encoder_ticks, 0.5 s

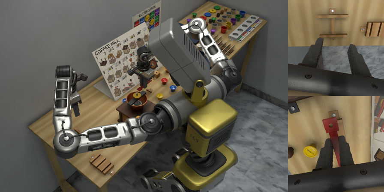R joints 113 15 -123 93 -67 64 -37, 444 -49 90, 0 0 -100, 97 24 0, 13. L joints 111 76 -92 106 -79 107 -59, 380 380 223, 0 0 -100, -100 0 0, 48. Torso joints 320. Base. Camera -487 640 1140, 57 -43 -70, -60 -80 0
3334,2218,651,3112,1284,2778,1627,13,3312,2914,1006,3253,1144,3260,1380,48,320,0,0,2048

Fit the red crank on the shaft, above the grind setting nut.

3479,2210,754,3150,1409,2901,1671,0,3311,2915,1005,3254,1143,3258,1380,48,321,0,0,2048
